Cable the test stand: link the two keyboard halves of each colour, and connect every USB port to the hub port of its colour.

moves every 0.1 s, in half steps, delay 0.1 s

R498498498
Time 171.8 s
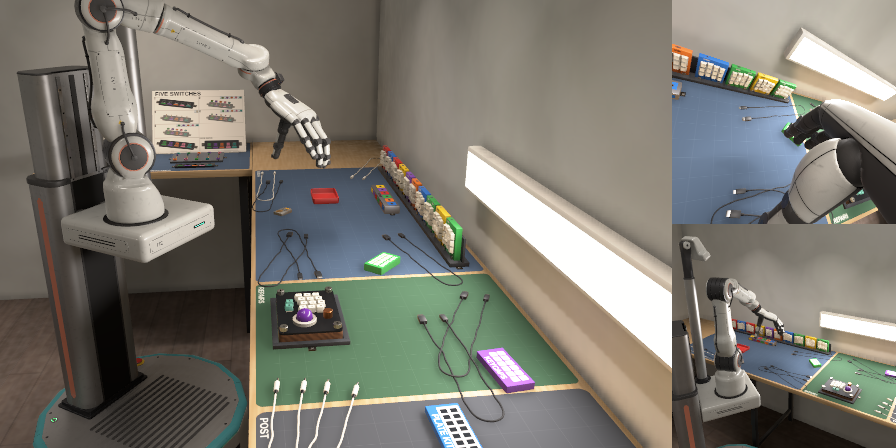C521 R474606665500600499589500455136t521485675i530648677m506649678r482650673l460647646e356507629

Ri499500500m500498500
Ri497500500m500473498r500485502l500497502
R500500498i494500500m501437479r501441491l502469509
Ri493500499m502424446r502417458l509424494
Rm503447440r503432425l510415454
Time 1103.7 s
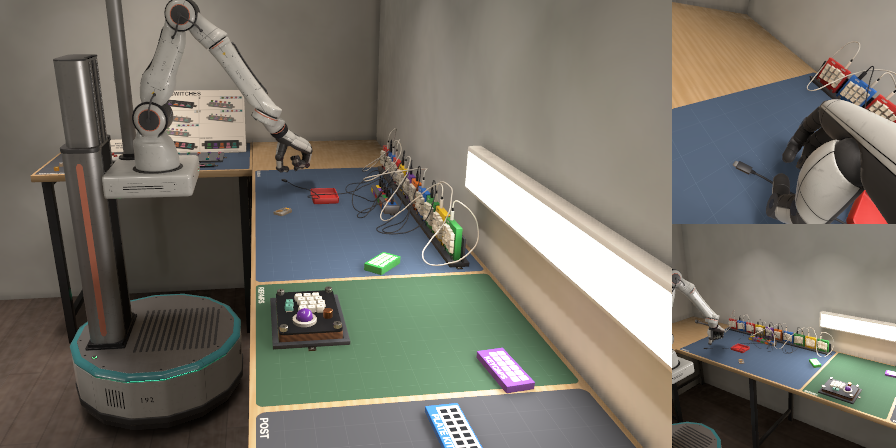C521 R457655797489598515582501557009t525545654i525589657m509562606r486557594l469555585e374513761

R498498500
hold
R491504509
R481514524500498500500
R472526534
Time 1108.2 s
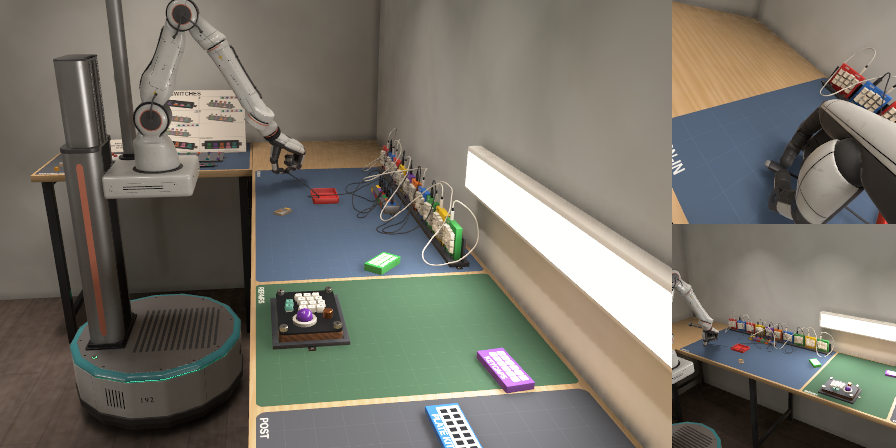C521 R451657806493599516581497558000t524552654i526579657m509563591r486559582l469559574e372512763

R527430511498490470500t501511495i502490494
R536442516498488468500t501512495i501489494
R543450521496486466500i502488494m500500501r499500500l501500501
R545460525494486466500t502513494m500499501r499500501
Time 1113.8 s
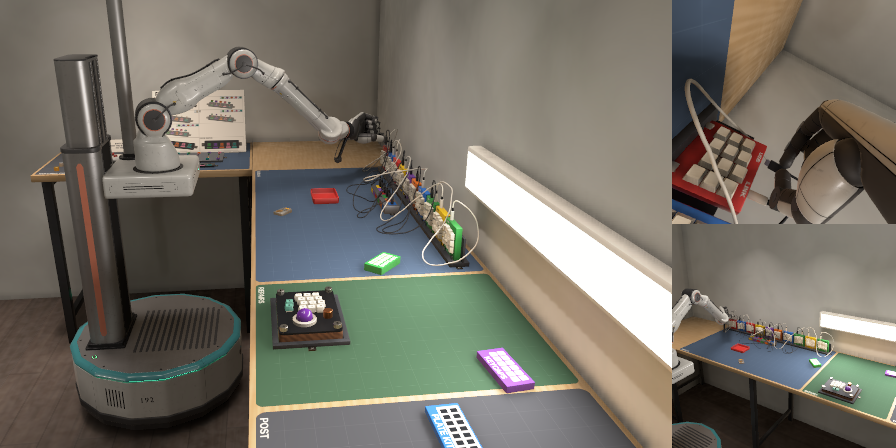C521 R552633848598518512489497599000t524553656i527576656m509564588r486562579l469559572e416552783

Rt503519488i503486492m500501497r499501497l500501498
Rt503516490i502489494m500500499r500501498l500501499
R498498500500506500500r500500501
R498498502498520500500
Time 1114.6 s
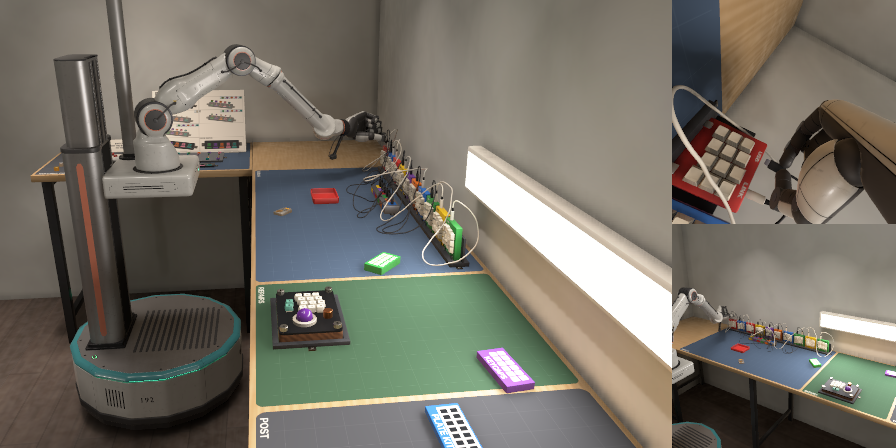C521 R552633848598519491510498599000t524553656i527577656m509565588r485562579l468560571e413550788

R496498502496532500500t506526483i504479488
R496500502496532500500t506529480i504477485
R498498502496534500500t507532478i505475483
R498498502496534500500t507532478
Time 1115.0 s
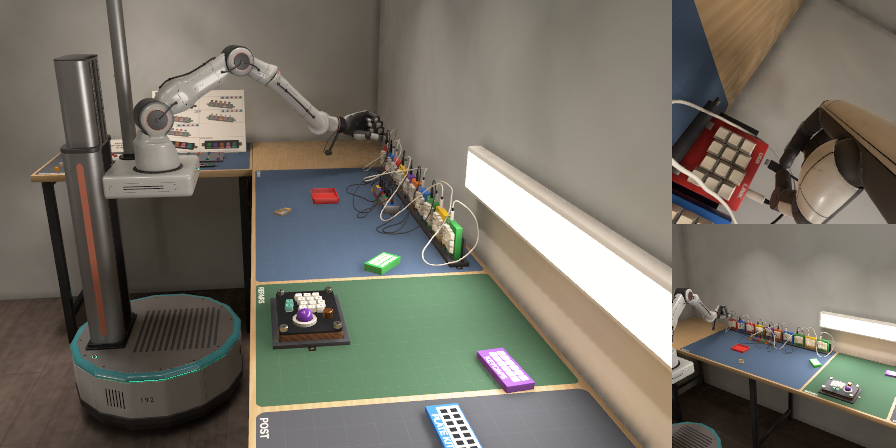C521 R552633848593519468533501594000t523553656i527576656m509565589r486561579l468560572e410552795

R498498504496534500500
R498500504496534500500
R498500502496526502500
hold
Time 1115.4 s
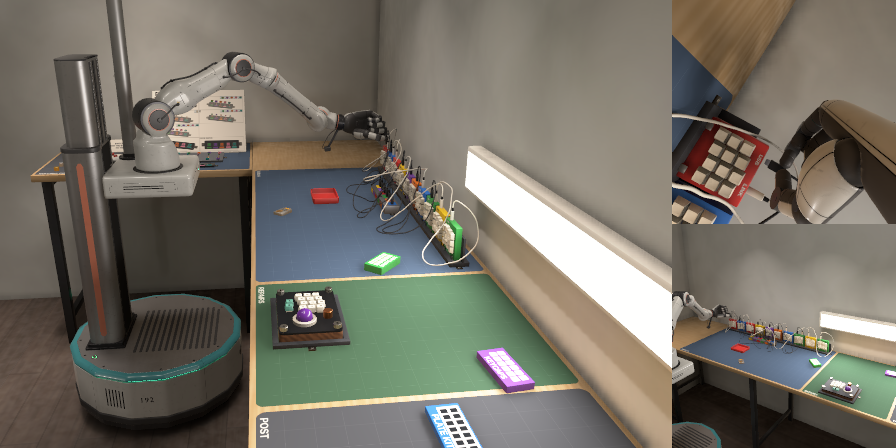C521 R552633848582519446554503584000t523553656i526577656m509565589r486561579l468560572e409558804

Rt507530479i505476485
Rt506528481i504479487r500501500
Rt506524484i504483490m500500498r500501498l500501499
Rt505520487i502487493m500501497r500502497
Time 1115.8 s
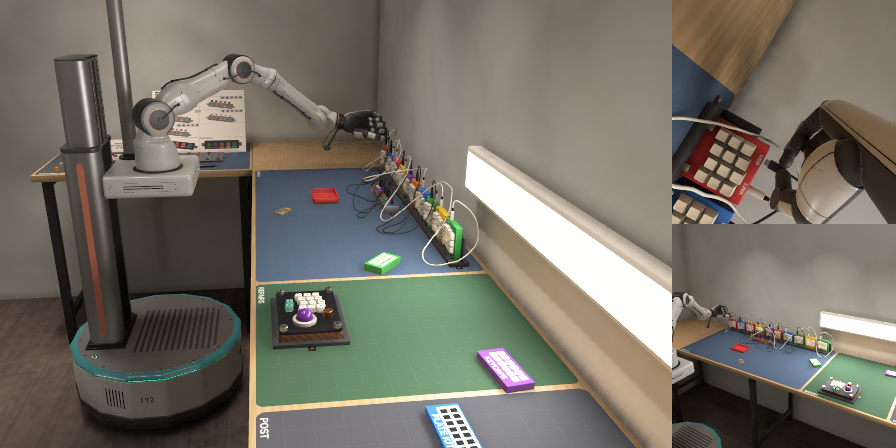C521 R552633847580519444557504582000t524553656i527577656m509565589r486562579l468560571e409560805

Rt505517489i502490495m500500499r500501498
R500496496r499500500l501500501
hold
Ri502490496m500500502r500499501l501499501
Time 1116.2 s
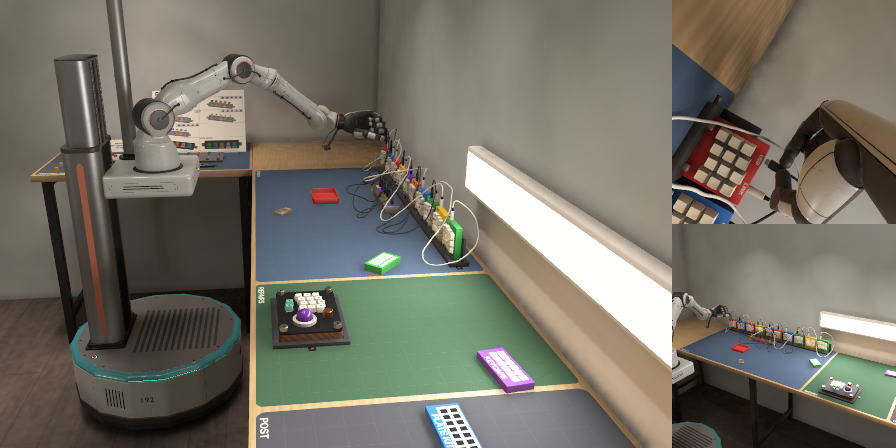C521 R552633847580519444557504582000t523553656i526577656m509565587r485562578l468560571e409560805

hold
hold
R498498498498500500500
R500498498496500502500
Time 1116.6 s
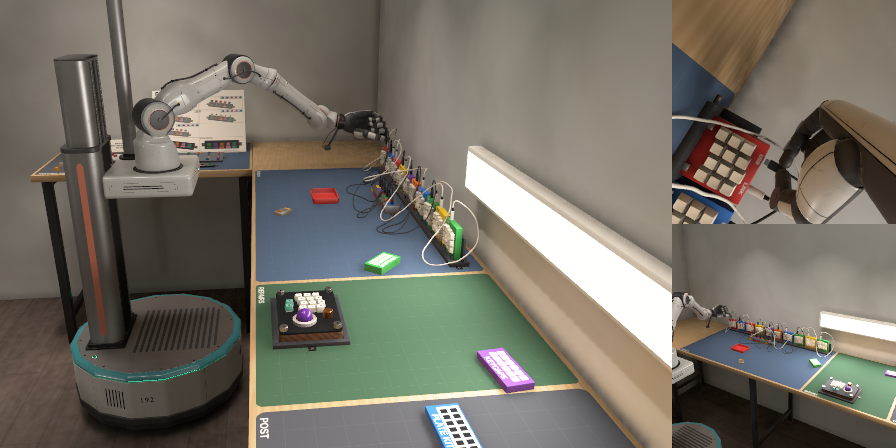C521 R552633847580519444557504582000t524553656i527577656m509565589r486561579l468560571e409560805

R500500498
R500502498
R498504498
R498502498
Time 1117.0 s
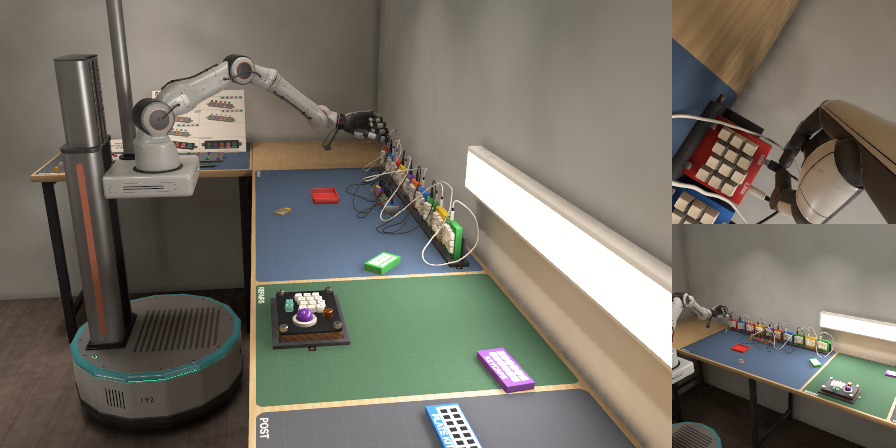C521 R552634847580519443557506582000t524553656i527577656m509565589r486561579l468560571e409560805

hold
R496500497
Rt506520487i502488494m500499500r500500501l501500501
R496500497t506523484i502485492
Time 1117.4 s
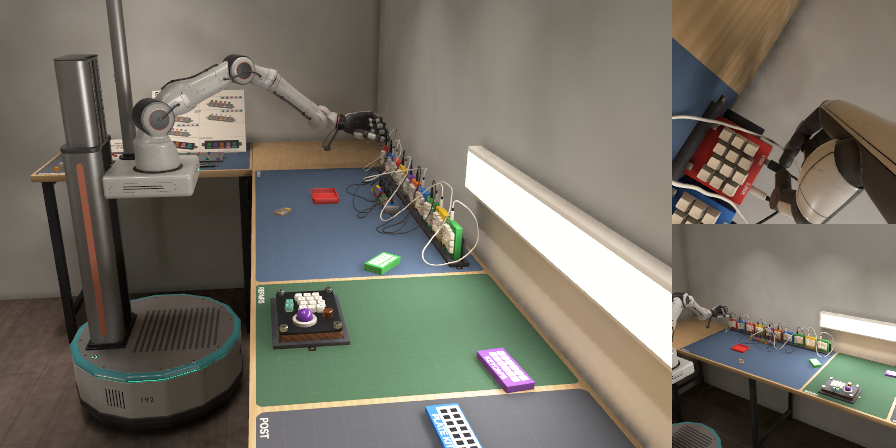C521 R552634847580519443557506582000t524553656i527577657m509565589r486561579l468560571e409560805

R496500497t506526482i503482490
Rt507529480i504479488
Rr499500499
R498500498
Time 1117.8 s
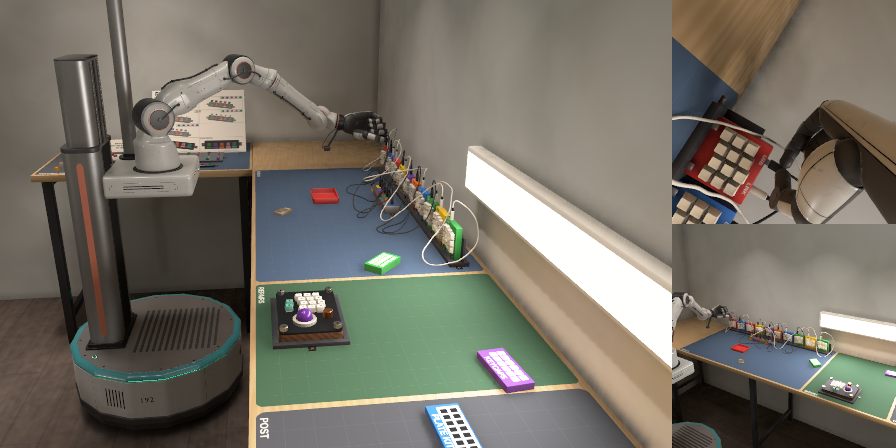C521 R552634847580519443557506582000t524553656i526577656m509564589r486561580l469559572e409560805

R498502498t507531477i505477486
R500504498t507533476i505476485
hold
R498506498
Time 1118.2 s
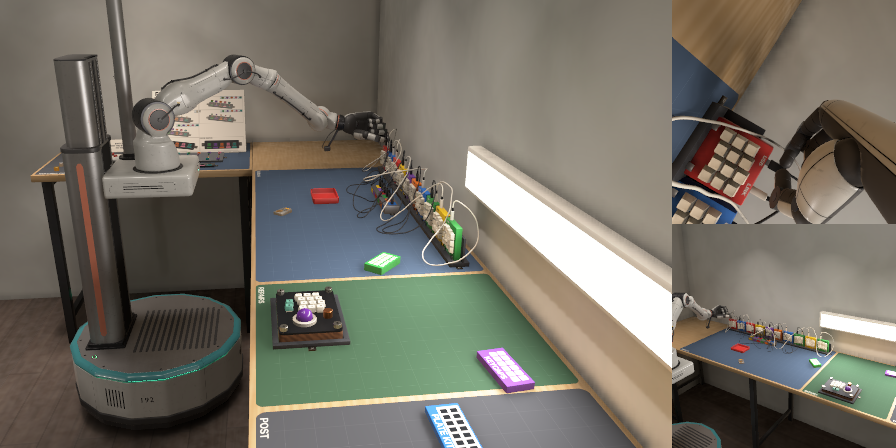C521 R552635847580519443557506582000t524553656i526577656m509564589r485561579l468559572e409561805

hold
hold
R500506496
hold
hold
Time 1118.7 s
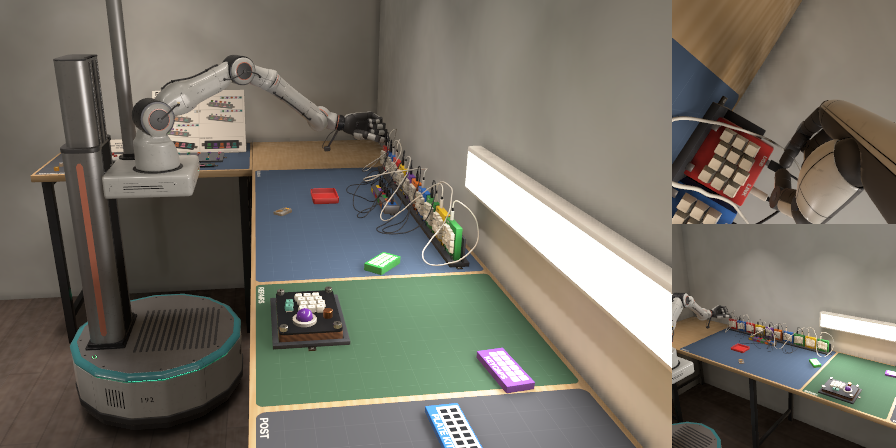C521 R552635847580519443557506582000t524553656i527577656m509564589r485561579l468559572e409561806

R498504496
R498502496
hold
R498502496502500500500
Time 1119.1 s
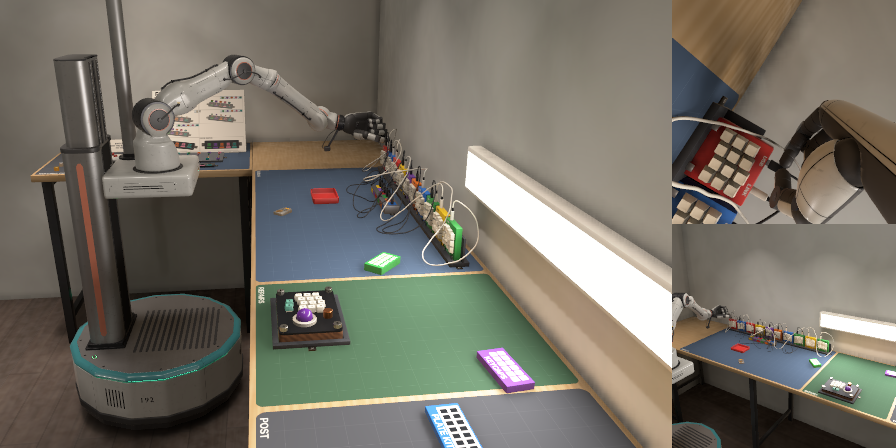C521 R552635847580519443557506582000t524553656i527577656m509564589r485561579l468559572e409561805

hold
R498504498
R498508498
R498512496
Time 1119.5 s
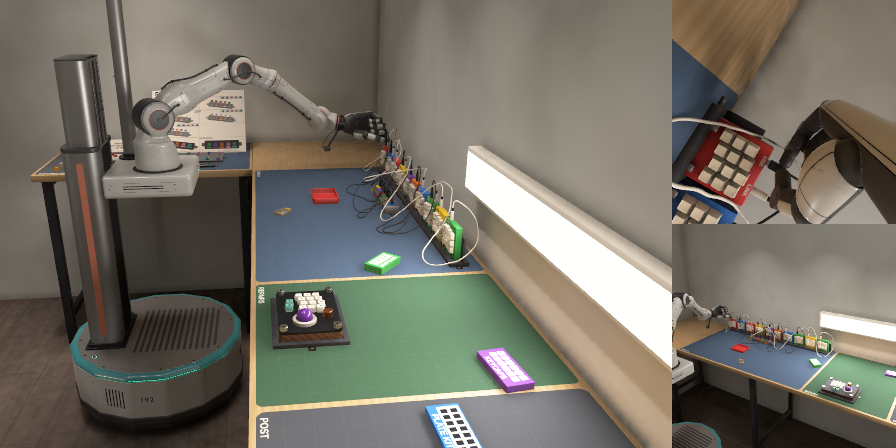C521 R552635847580519444557505582000t524553656i527577656m509564589r485561579l468559572e409561805

R498514496t508533475i505476486
R498516496
hold
hold
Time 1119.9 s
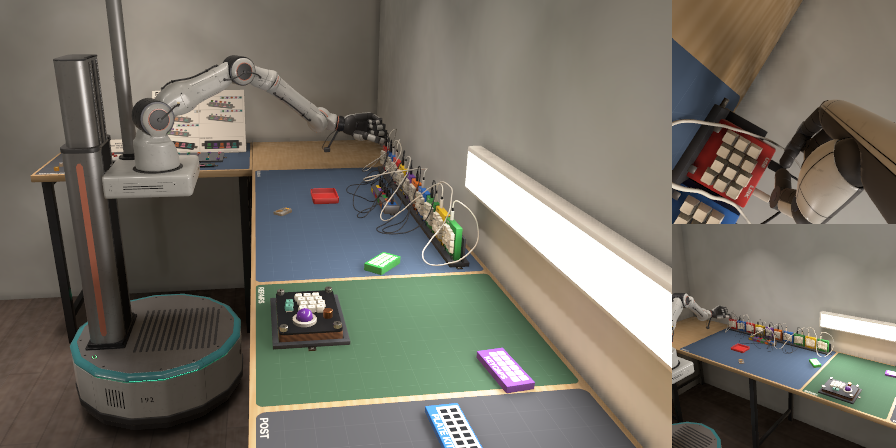C521 R552636847580519444557505582000t524553656i526577656m509564589r485561579l468559572e410561806

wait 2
R500506496
R500502496
R500500496
R498496496
R498494496
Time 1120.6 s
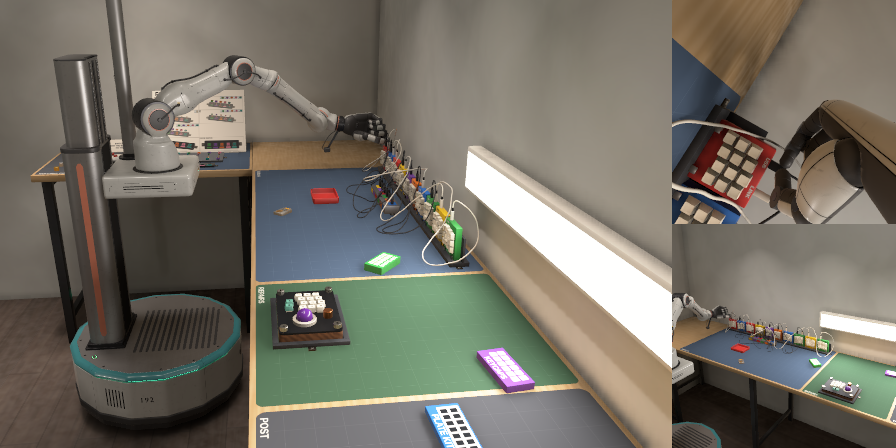C521 R552636847580519444556506582000t524553656i526577657m509564589r485561579l468559572e410561806

hold
R500492496t508532475i505478488
hold
Rt508533474i505477487
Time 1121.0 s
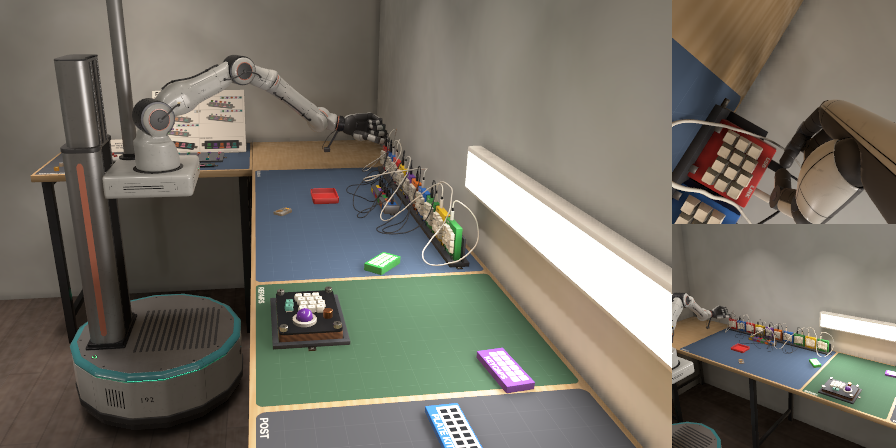C521 R552636847580519444556506582000t524553656i526577657m509564589r485561579l468559572e409561805

hold
Rt506526481i504482491
R500496498t502510494i501493497
R500498498t500499500i500501500l500500501
Rt500499500l500500501
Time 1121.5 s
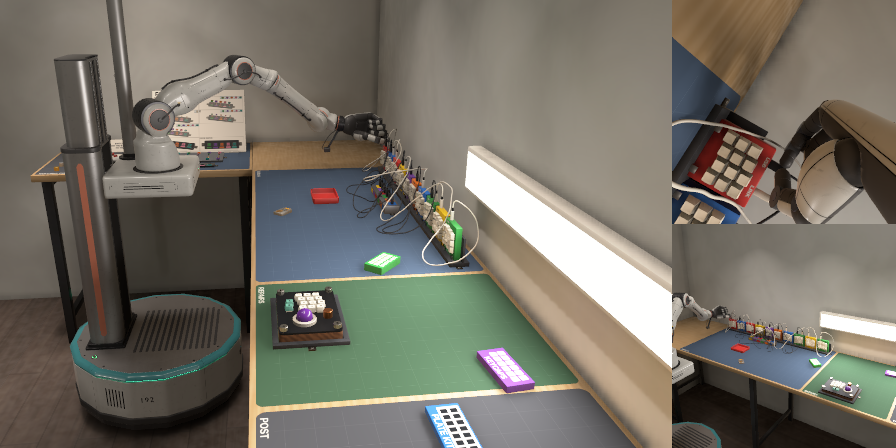C521 R552636847580519444557506582000t524553656i526577656m509564589r485561579l468559572e409561805

Rt500498500i500503500l501500500
R498500496t500497500l501500500
Rt500495499i499506500m500499503r500499502l501499501
R492498503t500495499i499508500m500499508l500500504
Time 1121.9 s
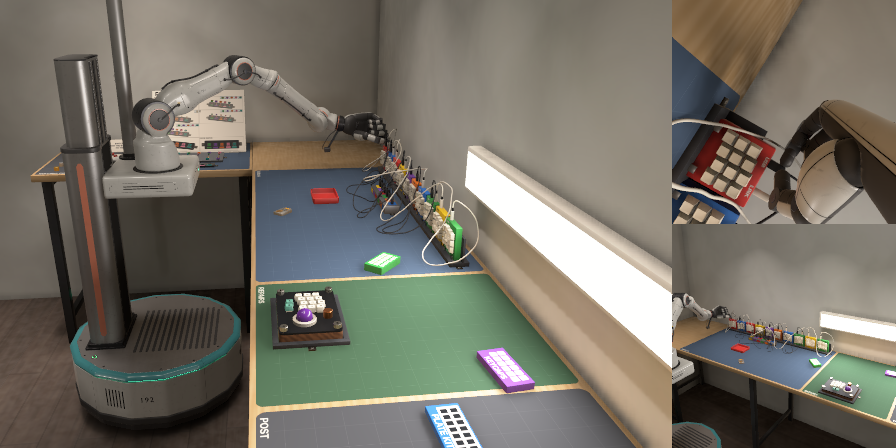C521 R552636847580519443557506582000t525551656i526579656m509564589r485561579l468559572e410561805

R485494508t500498499m500497510r501497508l501499505
R475488513i500502500m499499510r500498505l502496506
R468482518m499500508r500498509l502497507
R459470525m500500503r500499507
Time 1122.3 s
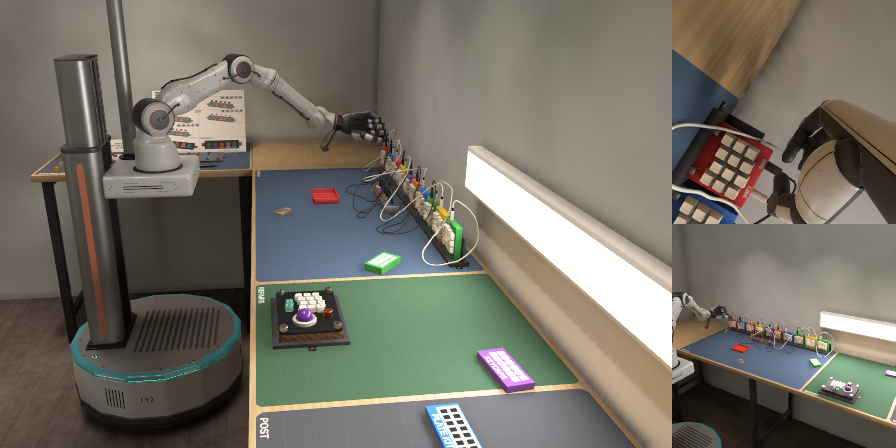C521 R549635849580519444556506582006t524547655i525587656m509561599r486558586l469557578e408559806

R455462528i500499500m500501503r500499506
R472472515l500500502
R490490503r500500501
R500500496m500500501
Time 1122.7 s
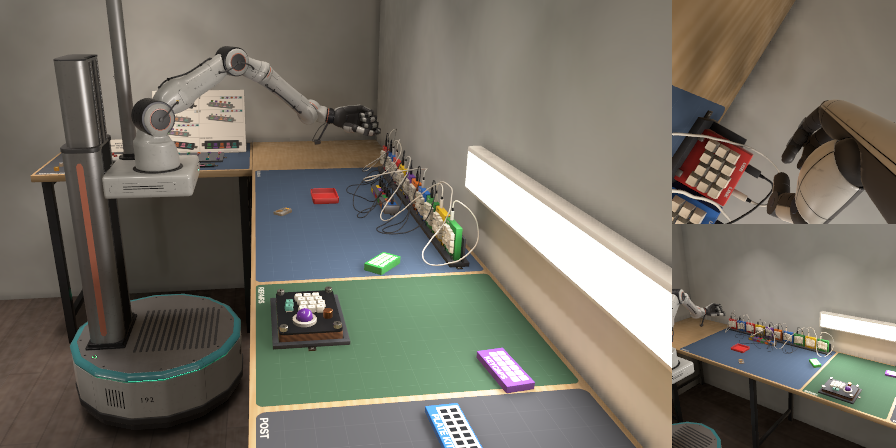C521 R541628854581519444556505583005t524547655i525586656m509562604r486557593l469556583e403553808

Rt500501500l501500501
hold
hold
R481490506t500494500i499506500
R462482517t499488501i498511500
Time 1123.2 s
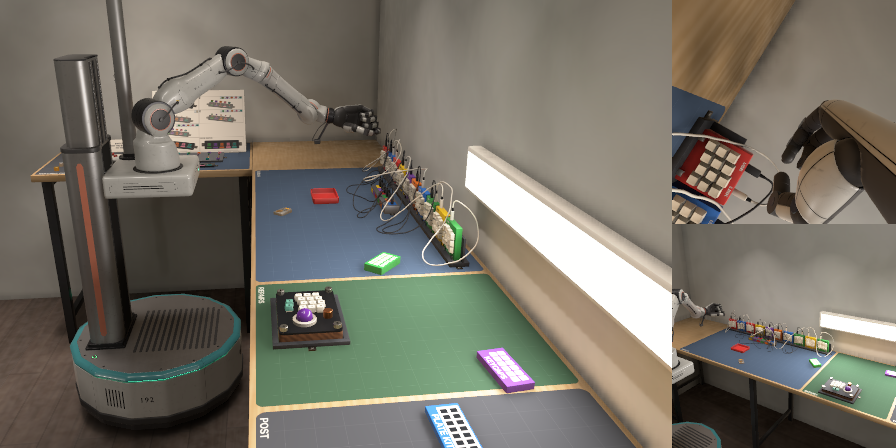C521 R542629854580519444557506582005t525548655i526586656m509562605r486557594l470555585e403553808

R441470529t498484502i497515502
R428464535i498510502
R416458540
R410456543
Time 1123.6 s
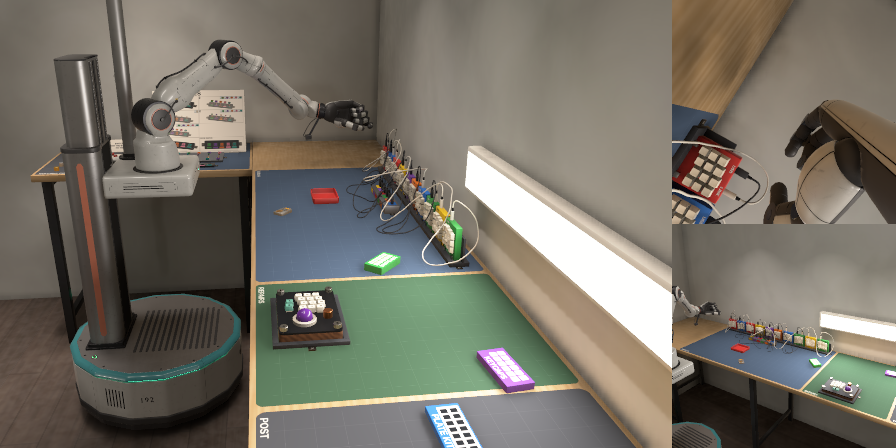C521 R530624860581519444556505583028t523532657i523601658m509562605r486557594l470555585e397547809

R411456545
R411456545
R414458540
R422462538
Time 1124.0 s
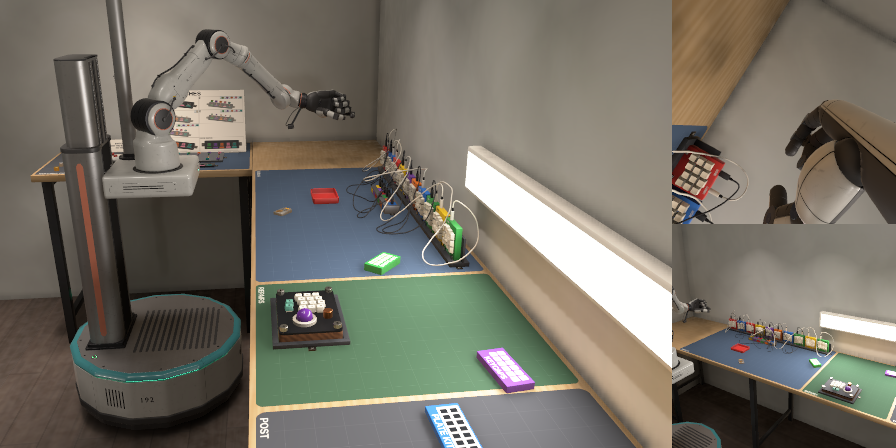C521 R511614871581519445556505583030t522531657i523602658m509562605r486557594l470555585e386538811

R439468529
R454476522
R477488509
hold
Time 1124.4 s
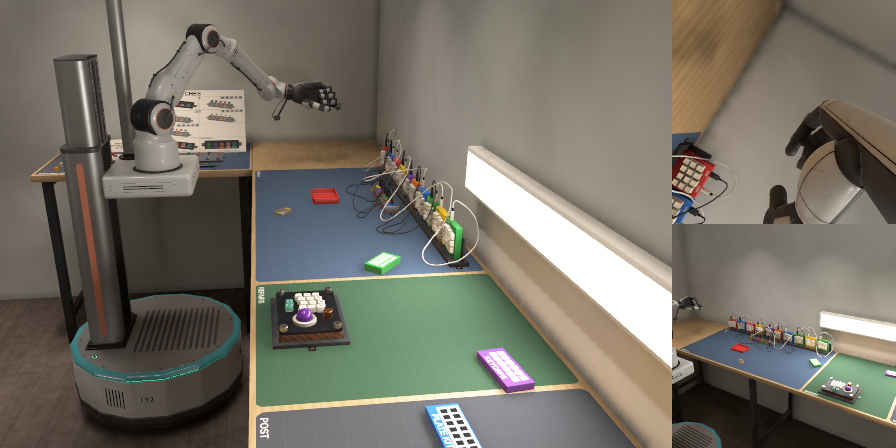C521 R498608878581519444556505583030t522531657i523602658m509562605r486557594l470555585e378534812

R500496496
hold
hold
R498498498
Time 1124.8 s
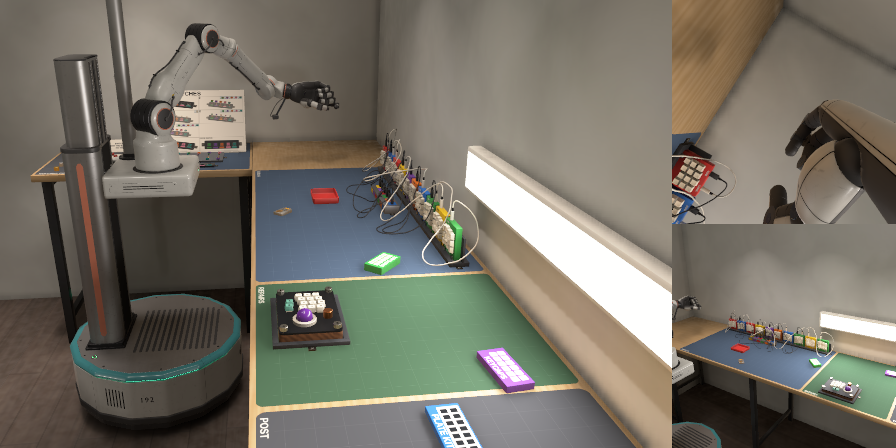C521 R497607878580519444556505582030t522531657i523602658m509562605r486557594l470555585e378534812

hold
hold
hold
hold
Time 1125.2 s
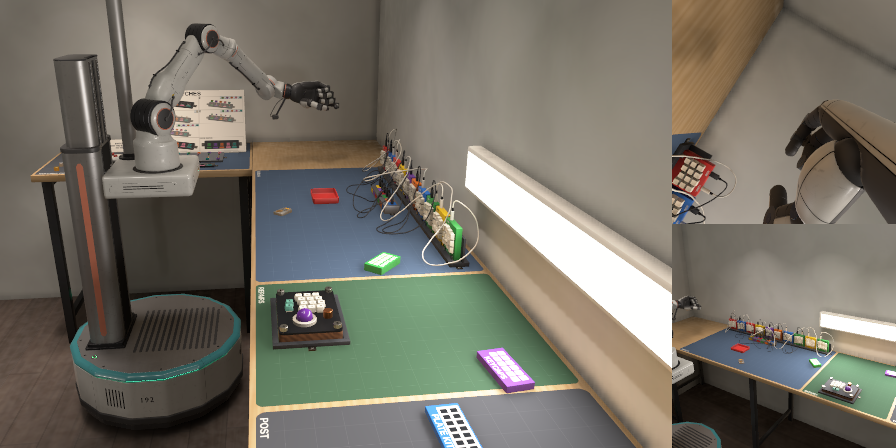C521 R497607878580519444557505582030t522531657i523602658m509562605r486557594l470555585e378534812

hold
hold
hold
hold
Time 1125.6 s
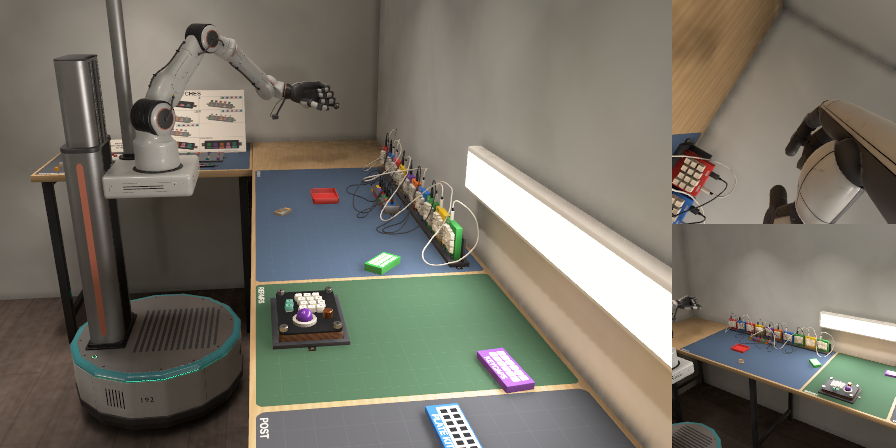C521 R497607878580519444557505582030t522531657i523602658m509562605r486557594l470555585e378534812

done
